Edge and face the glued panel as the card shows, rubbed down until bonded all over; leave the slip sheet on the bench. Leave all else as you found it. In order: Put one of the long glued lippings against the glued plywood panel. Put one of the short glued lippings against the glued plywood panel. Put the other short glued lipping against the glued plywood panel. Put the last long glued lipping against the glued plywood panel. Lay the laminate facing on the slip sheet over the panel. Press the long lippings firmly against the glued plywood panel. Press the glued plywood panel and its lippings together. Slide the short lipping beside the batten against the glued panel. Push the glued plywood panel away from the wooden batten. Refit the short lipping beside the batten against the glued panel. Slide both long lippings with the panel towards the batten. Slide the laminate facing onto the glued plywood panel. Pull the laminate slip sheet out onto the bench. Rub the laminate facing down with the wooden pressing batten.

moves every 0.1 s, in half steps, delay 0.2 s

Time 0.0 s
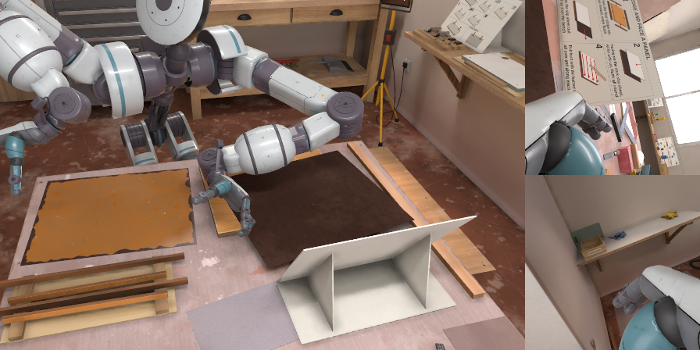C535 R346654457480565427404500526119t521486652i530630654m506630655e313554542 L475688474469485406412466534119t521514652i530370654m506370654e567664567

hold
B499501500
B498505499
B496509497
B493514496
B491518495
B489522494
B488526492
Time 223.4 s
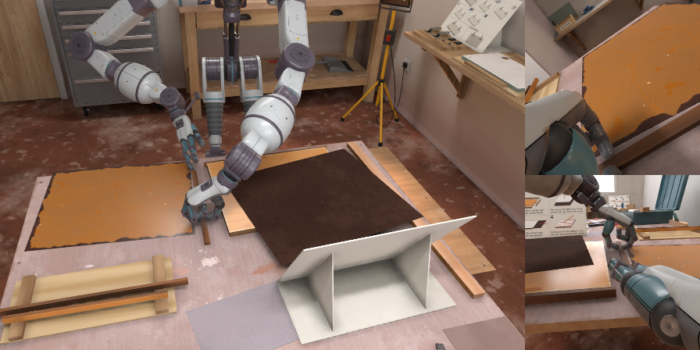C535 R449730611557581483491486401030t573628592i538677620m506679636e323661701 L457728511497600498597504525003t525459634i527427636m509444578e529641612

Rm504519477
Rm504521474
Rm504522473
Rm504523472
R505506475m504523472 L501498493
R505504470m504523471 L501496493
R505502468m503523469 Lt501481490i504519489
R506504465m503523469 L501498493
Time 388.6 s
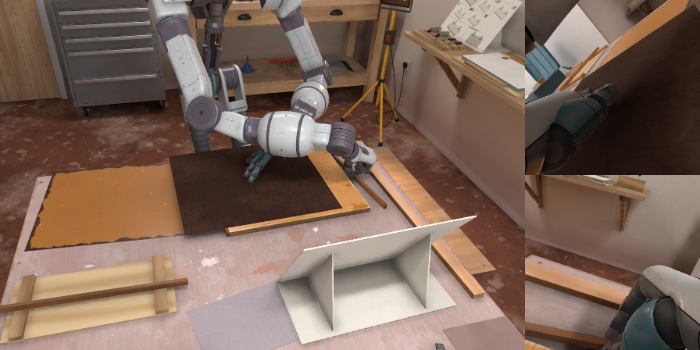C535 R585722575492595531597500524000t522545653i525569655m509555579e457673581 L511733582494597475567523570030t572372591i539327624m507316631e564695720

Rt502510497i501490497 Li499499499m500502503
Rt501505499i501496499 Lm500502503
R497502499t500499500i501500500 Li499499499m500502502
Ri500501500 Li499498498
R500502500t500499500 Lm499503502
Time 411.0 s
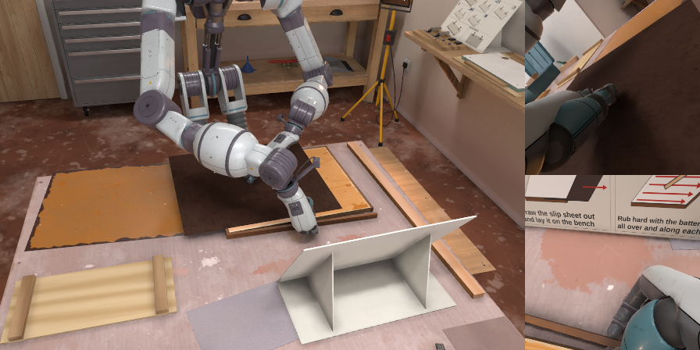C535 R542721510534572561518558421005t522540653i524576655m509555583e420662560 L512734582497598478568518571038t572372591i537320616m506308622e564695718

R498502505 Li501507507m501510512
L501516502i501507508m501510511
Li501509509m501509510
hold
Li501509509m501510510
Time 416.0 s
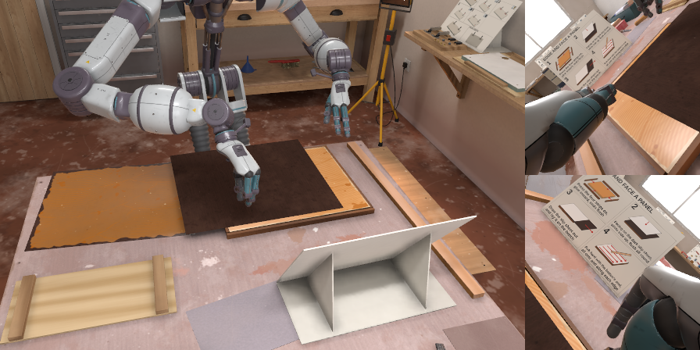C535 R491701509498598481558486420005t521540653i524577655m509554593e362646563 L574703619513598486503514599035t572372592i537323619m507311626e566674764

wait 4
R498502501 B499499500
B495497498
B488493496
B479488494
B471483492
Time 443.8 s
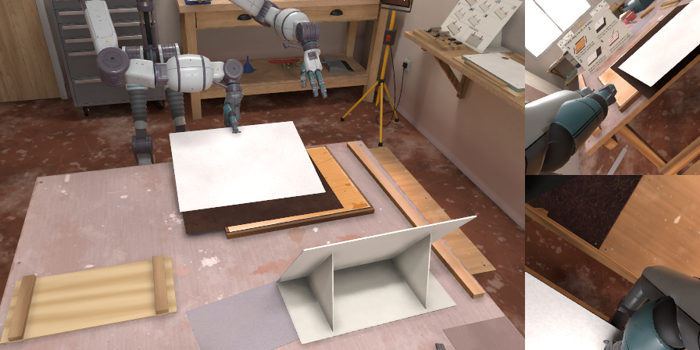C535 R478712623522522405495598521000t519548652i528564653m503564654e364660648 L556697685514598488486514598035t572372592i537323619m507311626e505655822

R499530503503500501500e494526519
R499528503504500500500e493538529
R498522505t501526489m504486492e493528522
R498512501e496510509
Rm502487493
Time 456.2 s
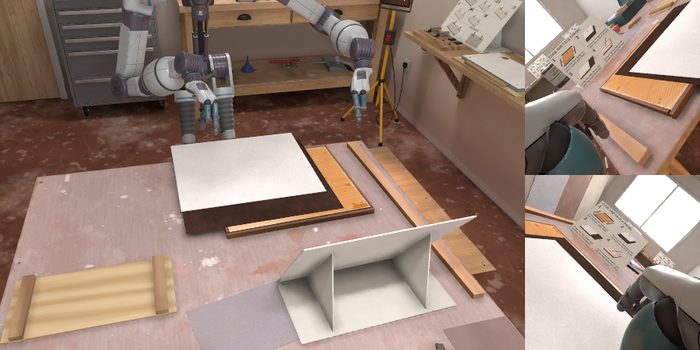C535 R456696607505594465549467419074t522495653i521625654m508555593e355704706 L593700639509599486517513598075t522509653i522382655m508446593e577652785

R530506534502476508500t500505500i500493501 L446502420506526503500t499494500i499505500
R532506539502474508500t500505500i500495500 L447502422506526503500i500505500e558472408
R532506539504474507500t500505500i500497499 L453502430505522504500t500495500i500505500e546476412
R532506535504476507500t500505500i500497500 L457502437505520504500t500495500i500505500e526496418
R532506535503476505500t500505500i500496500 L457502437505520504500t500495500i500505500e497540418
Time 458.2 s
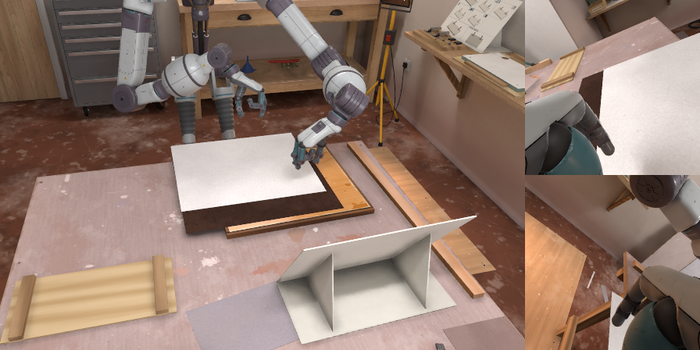C535 R495704652502597474600498503034t522520653i522595655m508554593e367703674 L534704554494599511590500544030t521480653i522412655m508446593e564663669

R511502512504492503500i500495500 L478500467502510499500t500495500i500505500
R506500508t500504500i501495500 L491500487t500495500i500505500
Rt500504500i501495500 Lt500495500i500505500
Rt500504500i501495500 L501500502t500495500i500505500
Rt500504500i500495500 Lt500495500i501505500
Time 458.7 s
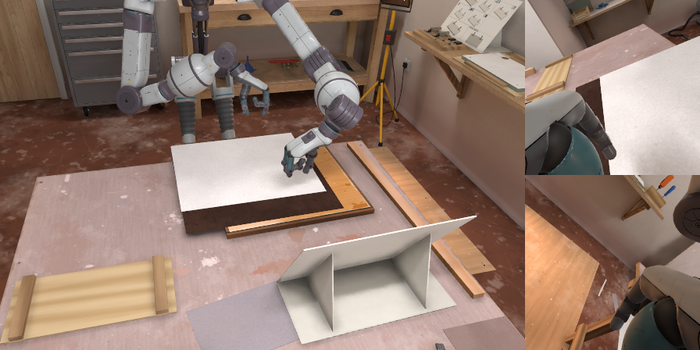C535 R497704655502597476600500508026t522525653i523589655m508554593e371703672 L530704548495599513592500538020t521473653i523419655m508446593e558658657

Rt500504500i500495500 Lt500495500i501505500
Rt500504500i500495500 Lt500495500i501505500
R497500499t499504500i500495500 Lt500495500i500505500
Rt499504500i500495500 L498500501t500495500i500505500
R498502501t500505500i501495500 Lt500495500i500505500
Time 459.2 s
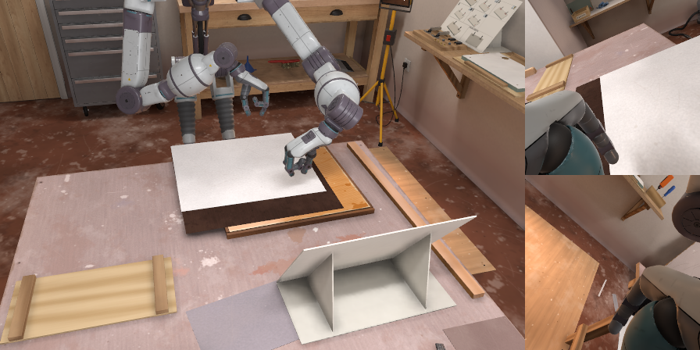C535 R496704655502597476600500507016t521531653i523581655m508554593e371703672 L530704548495599513592500539008t521465653i524427655m508446593e558658657

Rt500505500i500495500 Lt500495500i501506500
R500500500t500505500i500495500 Lt500495500i501506500
Rt500505500i500495500 Lt500495500
Rt500505500i501495500 Lt500495500
Rt500505500i501495500 Lt500495500 B501501500
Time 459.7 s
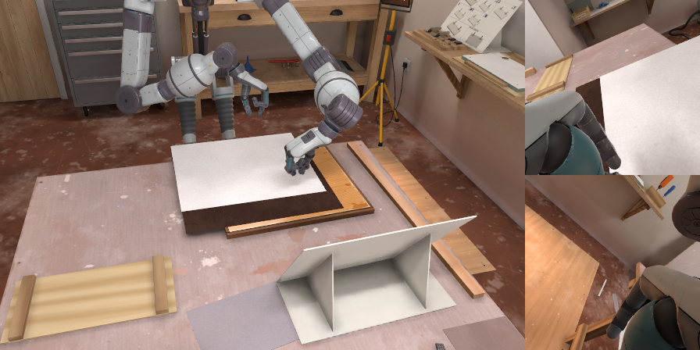C535 R496704655502597476600500507006t521538653i524574655m508554593e370703672 L530704548495599513592500539000t522459653i525434656m508446593e558659658

Rt500505500i501495500 Lt500495500 B504505500
Rt500505500i501494500 Lt500495500 B508510500
Rt500505500 Lt500495500 B512516500
Rt500505500 Lt500496499i501505499 B516521500
Rt500505500 Lt501489496i502512496m500500497 B520526500
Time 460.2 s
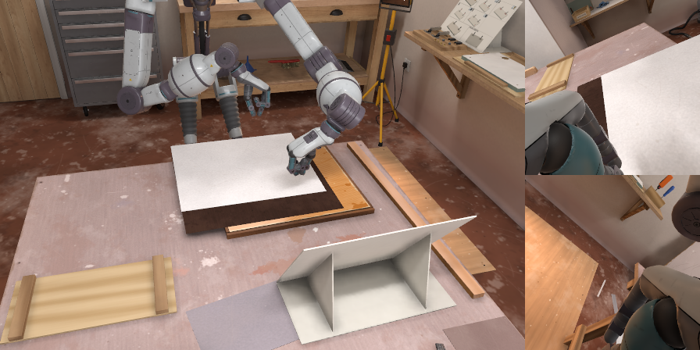C535 R500704653502597476600500507000t522545653i525566655m508554593e375703670 L534704546495599513592500539000t522452654i525434655m508446593e562659656

Rt500502500i500499500 Lt500496498i500505498m500501496 B523529500
Rt500508497i501491497m500500499 L501502497 B525532500
Rt502518493i503480492m501499496 Lt500497499i500503499m500500496 B527534500
Rt501514495i502486495 Lt500497499i501503499 B528536500
Rt500506498i500498499m500500496 Lm500499497 B528536500
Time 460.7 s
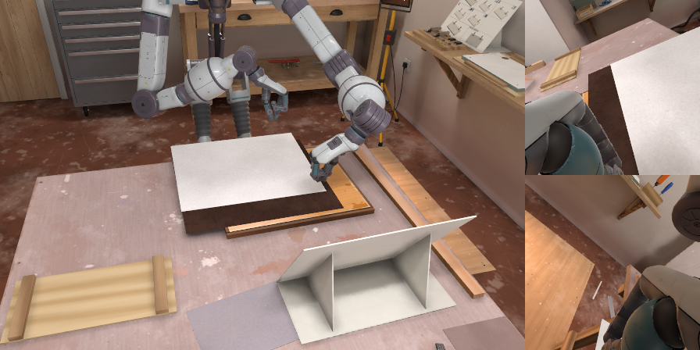C535 R520704644502597476600500507000t521548653i525562654m508554591e393703662 L553704537495599513592500539000t521451653i525435655m508447588e581659647

Rt500503499i500503501m500500496 B528536500
Rt500503499i500504501m500501498 B528535500
Rm500500501 Li500503499 B527534500
Rm500500503 L500500500 B524531500
Rm500500503 Lt500498499 B521528500
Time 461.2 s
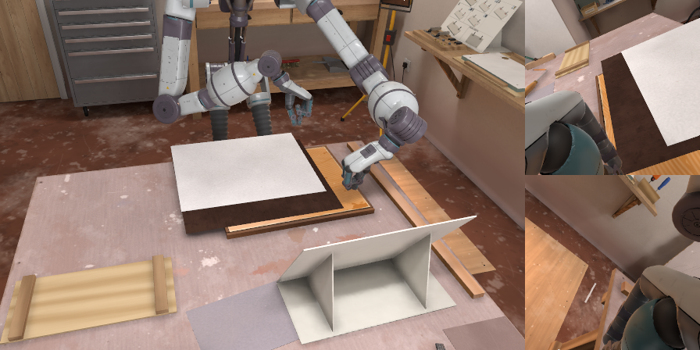C535 R542704634502597476600500507000t521547653i526563655m509554587e416703651 L576704527495599513592500539000t521452653i525435655m508446585e603659637

B519524500
Rt500503499m500500501 B516519499
B512514499
B507510500
B503505501
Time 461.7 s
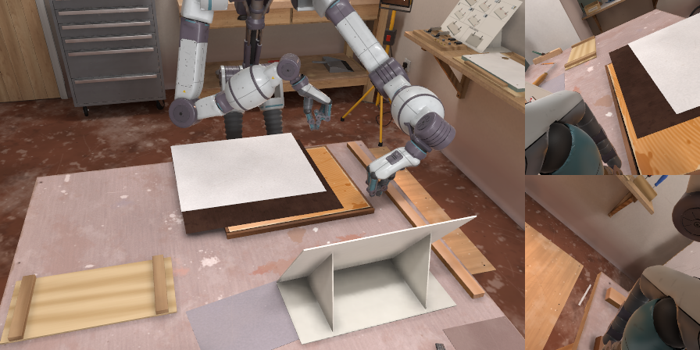C535 R557705627502597476600500507000t521547653i526563655m509554590e430703645 L590705520495599513592500538000t521452653i525435655m508446585e617659630

hold
hold
hold
hold
hold
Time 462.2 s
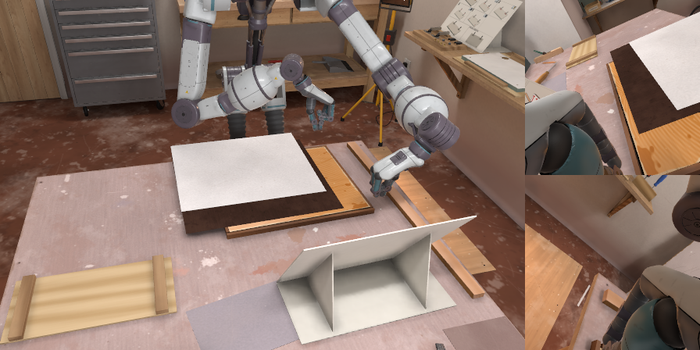C535 R557704627502597476600500507000t521546653i526563655m509554590e431703645 L591704520495599513592500539000t521452653i525435655m508446585e619659630

hold
Rt500503499
hold
hold
Rm500500499
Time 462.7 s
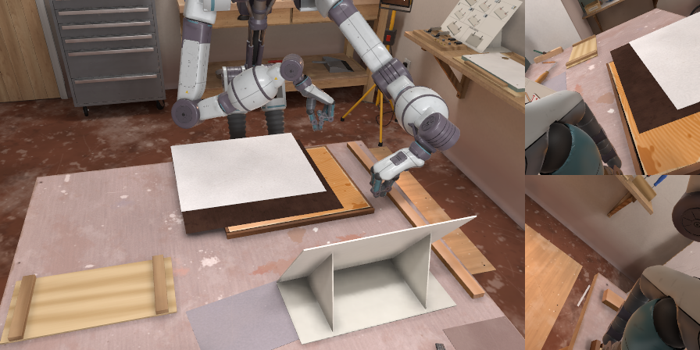C535 R558704627502597476600500507000t521546653i526563655m509554590e431703645 L591704520495599513592500539000t521452653i525435655m508446585e619659630

hold
hold
Li501502499
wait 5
Rt500503499
hold
Ri500503500
hold
Rm500500499
Ri500503500
hold
hold
hold
hold
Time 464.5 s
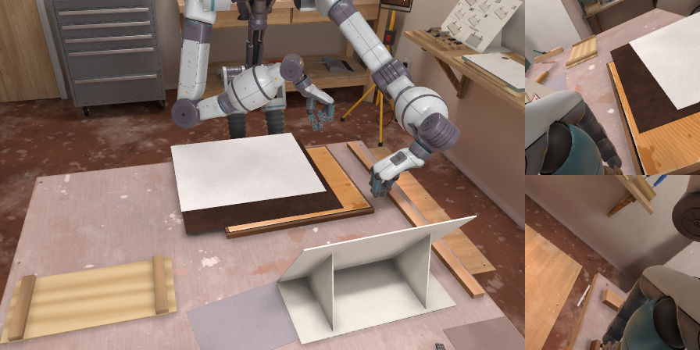C535 R558704627502597476600500507000t521546653i526563655m509554588e431703645 L591704520495599513592500539000t521452653i525435655m508446585e619659630

Li500503499
hold
hold
Li500503500
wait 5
Rt500502498
hold
Rt500503498i500503500m500500499
R500502500t500504499m500500498 L500502500
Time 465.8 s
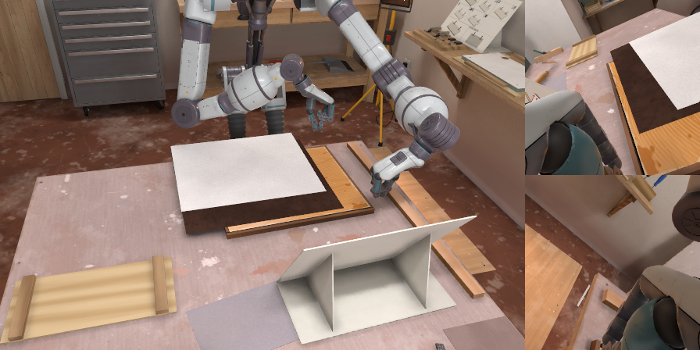C535 R558704627502597476600500507000t521546653i526562654m509554588e431703645 L591704520495599513592500539000t521452653i525436655m508446585e619659630

R502508499 L499508498
R504518498500502500500 L496518497500502500500
R504532495m500500499 L494532497500506500500i501502499
R506542494500502500500 L492542493500506500500
R508546494500504500500 L492546493500506500500
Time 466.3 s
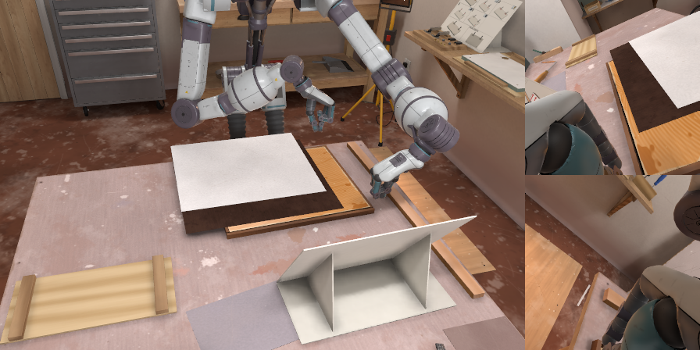C535 R558707627502597476600500507000t521546652i527562654m509554586e431703646 L591707520495599513593500537000t521452653i525436655m508446585e617659629

R506544494 L493544495500506500500t500497499i500499500
R504536495 L494536497m500500501
R503526496t500503499 L495526498499502498500
R501520497 L498518501
R502514499 L499514503
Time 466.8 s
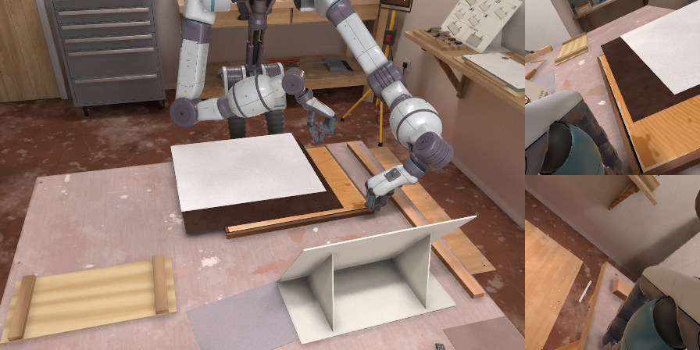C535 R560719625501597476600500505000t521546652i527562654m509554586e429704648 L589719518496599514594500533000t521454653i526438654m508446586e613660626

R502512499 L498512501
R499512498 L498512501i500498500m500500499
R499508498500502500500
R499504498 L500504500
R500502500 L500502500t500497498
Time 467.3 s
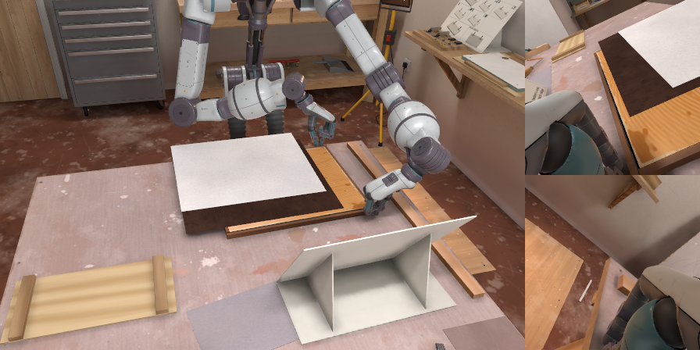C535 R560722624501597476600500504000t521546652i527562654m509554586e428704649 L588722518496599513594500533000t521454653i526438654m508446586e612661626

hold
Lt500497499
Lt500497499i500497500
hold
R502502499 L500502504
R503502496 L499502507
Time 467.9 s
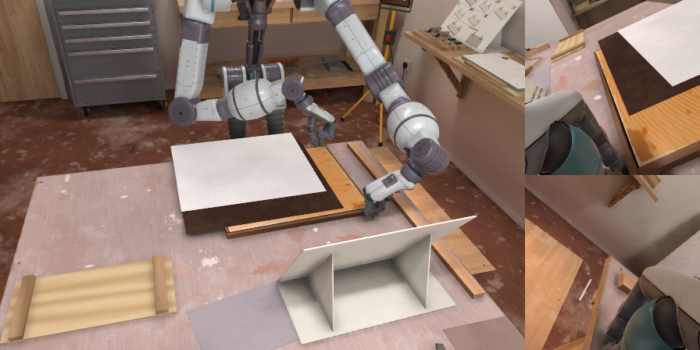C535 R560722624501597476600500504000t521546652i527562654m509554586e428704649 L588722518496599513594500533000t521455652i527439654m508446585e612661626

R502504495 L499502507
R502504495 L499502507
R502504495 L499502507
R502506492i500505501 L498502505
Ri500505501
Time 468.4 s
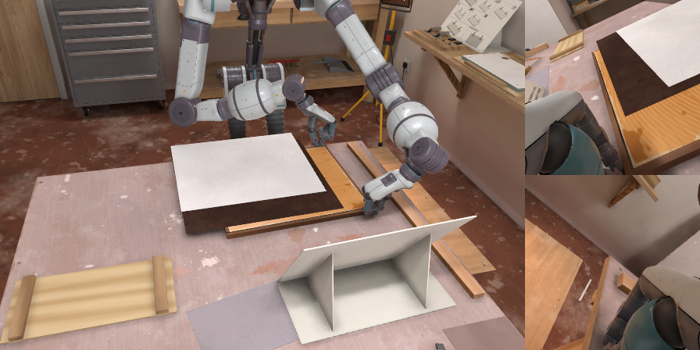C535 R561722624501597476600500504000t521545653i527561654m509554586e428704649 L588723520496599513594499533000t521455652i526439654m508446585e613663628

L501502502
Rt498506498i500504500m500501497
Rt500516494i502493496m500501498 Lt500497499
Rt501526489i504483490m500500498 L499502503
R501504493t501528487i504481488m500500497 L498502505
R501504488t500520491i504489493m500500496 L499502507
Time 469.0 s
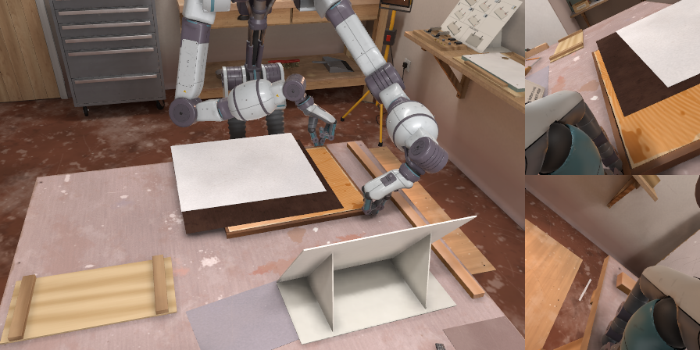C535 R561722624501597477600500504000t522546652i526560654m509555583e428704649 L588723521496599513594500533000t521455652i526439654m508446585e613663629

R503504485t502526488i506480489 L498502510
R505502484t501527489i505479490m500501497 L497504511
Rt496493502i495510503m500499513 L497504511
Rt498497502i500506503 Lt501486496i502509496
Rt499499502 Lt503475491i504520490m500500499
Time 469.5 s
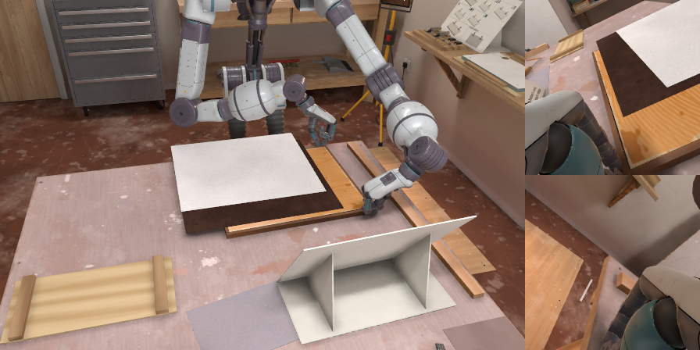C535 R561722623500597477600501504000t522545652i526561653m509554586e429704648 L588722521496599512594500533000t521454652i526437654m508446585e613663629

Rt498502501i499506503 Lt504471488i505525487m500500497
Rt498503500 Lt504473489m500500496
Rt498504500i499506502 Lm500500496
R502504483t498505500 L495506512t505475490i506527487m500499497
R503504480i498506502 L494508514m500499497
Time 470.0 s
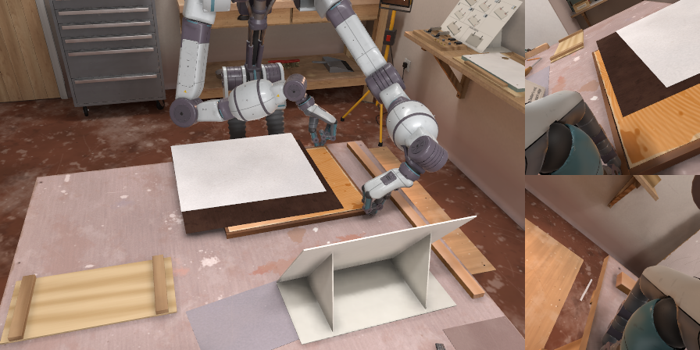C535 R561722623500597477600501504000t523544654i527560654m509554593e429704648 L588723521496599512594500533000t519449651i525436654m509445582e613663630

R505506479t499505498i499502500 L493508517
R506506477t500516494i501490496m500500497 L493510517
R505506475t501528489i503480491m500499496 L492512520t505479491i505525489m500499498
R504506473t502533487i504476489 L491512521t504487495i504517493m500499497
Rm500500496 Lt503494498i503510497m500499497
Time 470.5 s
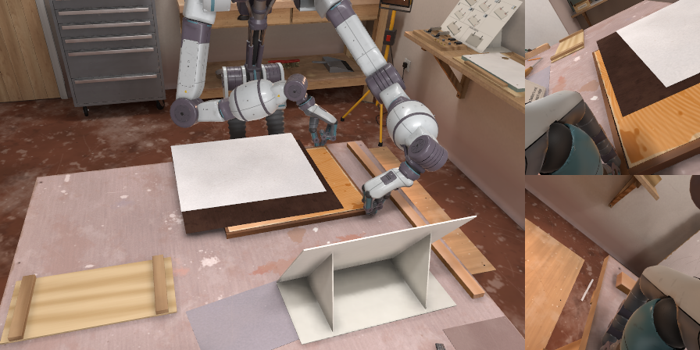C535 R561722623500598478600501504000t524544654i527559653m509554590e430704648 L588722521496599512594500534000t519448651i525435655m509444578e614664630

Rm500500496 Lt502502500i502502499m500499497
Rt500523493i501491496m500500496 Lt501503500i500501500m500500502
Rm500500496 Lt501502500m500502505
Rt500522493i501492496m500501497 L489514522t502494498i502509497m500502508
R504506469t502536486i504478489 L488516524t503482494i504520492
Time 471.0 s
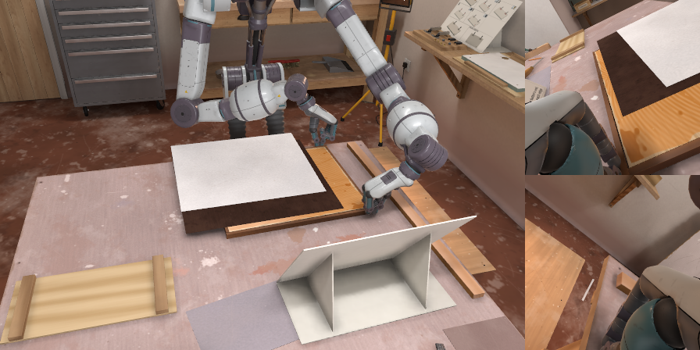C535 R561722623499598479600502504000t523544654i526558653m509554584e430704647 L589722521496599511594500534000t520451652i525434656m509444579e614664631

R504508466m500501498 L487516527t504474489i506529486m500500501
R505508463m500501497 L487518532m500500498
R506508460t498512497i499502501m500501498 L486518537t504477490m500499497
R506510460t498511497i499503501m500500502
Rm500499506 Lt506478491i506529487m500499498
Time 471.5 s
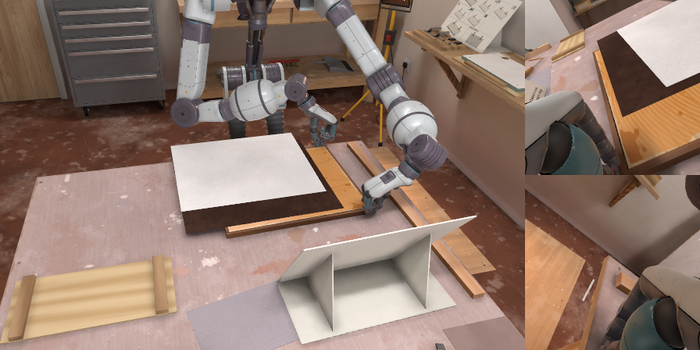C535 R562722623499598479600502504000t524544655i527557653m509555581e430704647 L588722522496599510594500535000t518446650i525435655m509445581e614664632

Rt498514496i499501500m500499506
Rt498518495i499498499 Lt506477491i506530486
Rt501537485i503479489m500500499 Lt506482493i506526489m500500498
R505508459m500500496 L486520533t504489496i504519493m500499497
R506508456 Lt504496498i503511496m500499497
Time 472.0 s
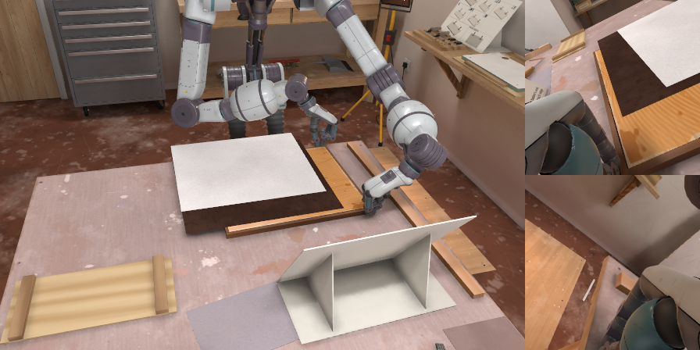C535 R562722623499598480600502504000t524543655i527556652m509554586e431704647 L588722522496599510594500535000t518446651i525434655m509444578e614665632

Rm500500496 Lt503504500i502504499m500499497
Rm500500497 Lt503505500i502503499m500501502
Rm500501497 Lt502504500m500502505
Rm500501498 Lt502496499i503509497m500502508
Rm500501498 Lt503484495i505521492
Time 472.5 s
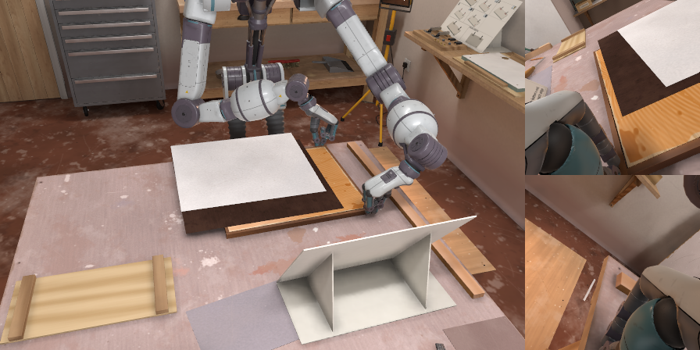C535 R562722623498598480600503504000t524543655i527556652m509555580e431704647 L589722522496599510594500535000t520451650i524432656m509444579e615665632

Lt505475490i507531486m500500502
R503508460 Lm500500498
R500500500500500500500 L501500502500500500500t504479491m500499497
hold
Rt502534487i503480490 Li506530487m500500498
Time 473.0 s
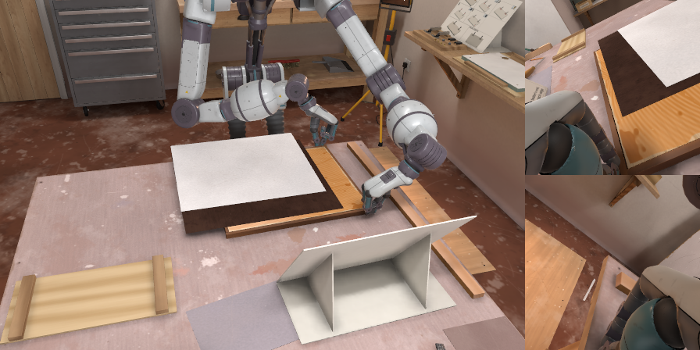C535 R561722623497598481600503503000t523545654i527558653m509556579e432704647 L588722521496599510593500536000t519446650i525434655m509445581e614665632

Rt502531488i503480490 Lm500500499
Rm500500501 L500502500t506478492i506530486m500500499
Rt503534486i504476488 Lt506480492i506527488m500499498
R501502497t502534486 L501502497t505487495i505519492m500499497
R500500500m500500499 L499500494500502500500t504494497i503511496m500499497
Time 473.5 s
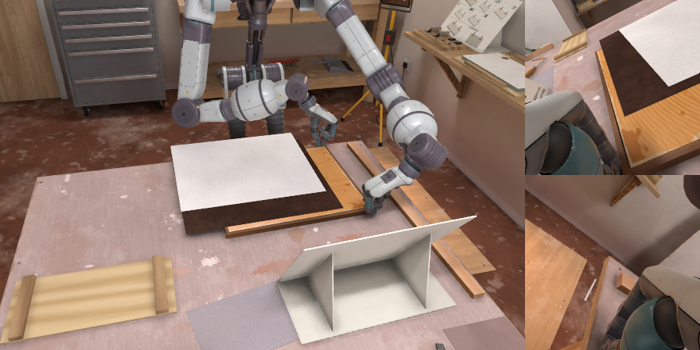C535 R562722624498598481600503504000t523546654i527560654m509556579e431704647 L588722521496599510593500536000t518446651i525435655m509444579e614665632

R501496502 L498500492500504500500t501502500i498504499m500499497
R501488497t502533487i504478489 L492498493500506500500t501507502i492495502m500500501
R501476502t502526490i503483492m500500501 L484494483499504498500m500502505
R499466503t502525491i503483493m500500502 L466492475t504505501m500502507
R499456503t503529488i504478490 L445490468500502500500m500502506
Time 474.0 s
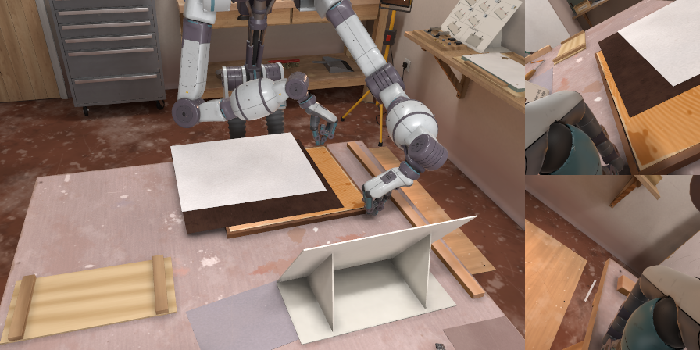C535 R561719625498598480600503504000t521547654i526560654m509556578e432704647 L587721518497600509594500533000t517450651i527436655m509444577e612663629

R497452504t503528489i504478490 L427488464m500501504
R494450501500502500500t501504499i499504501m500499504 L417490467m500500503
R483458493500506500500m500499507 L410494471t502499500m500500502
R464468479499514498500t502515495i501492497m500499508 L406496473
R443482465500522496500t503526490i504478491m500501498 L404500474
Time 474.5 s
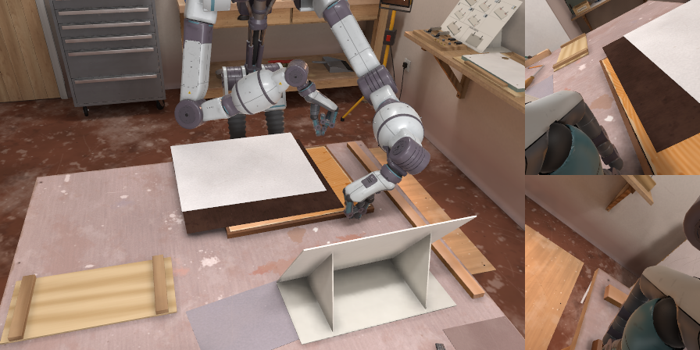C535 R558706624498598480600502500000t521548654i525565655m509554585e434704645 L565718509497600509595500532000t519452651i527437655m509445585e601662620

R424494452500528496500t503520493i503483493m500500496 L404504474
R414500446500530496500t502510496i502492497m500500496 L405504476
R412500445499532494500t502503499i501500500m500500496 L405502476
R414500444497532495500m500501497 L405502476
R414502444497532495500t501503499m500501500 L404502474i499500500e446484470
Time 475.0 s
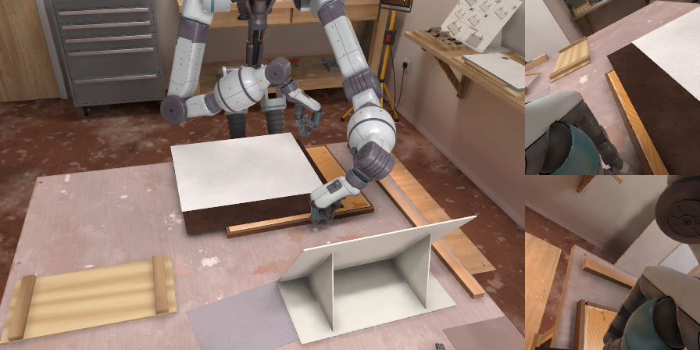C535 R539705612498598481597497476000t520549653i526564655m509555582e416701651 L541719503497600509595500532000t519452651i527437655m509446585e586661612

R412502445497534495500m500500503 L405502476t502498500i499500500
R412502445498534496500m500499504 L405502476i500501500
R414500444498532496500 L405502476i501500500
R413500442497532495500m500500502 L408504476e443466469
R413500442497532495500m500500501 L417502481i500501500e458458468
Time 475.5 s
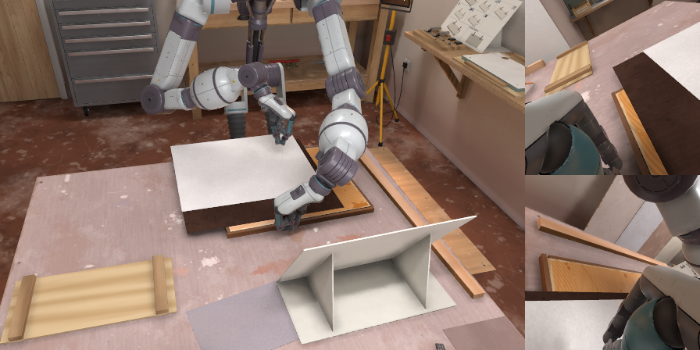C535 R516705596497598481585492448000t520549653i526565655m509555584e397696660 L515719496497600509595500532000t519451651i527436655m509446585e569655603

R412500445497532495500 L433504486t501499500e466464475
R414500446497534495500 L451506492e474476485
R414502446498534496500 L464508501e486488491
R414500446498532496500 L472506503e495492496
R418502448498530496500 L477508503e494494497
